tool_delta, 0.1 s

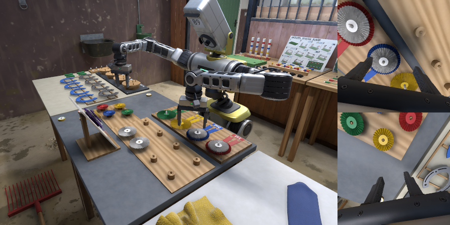R -271 416 1175, 0 100 0, -97 0 23, 48. L 101 457 789, 0 100 0, -98 0 21, 98. Base. Camera 537, 0 45 89, 100 0 0

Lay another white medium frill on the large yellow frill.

R500500501500500500500 L529551497500500495500 B500500500
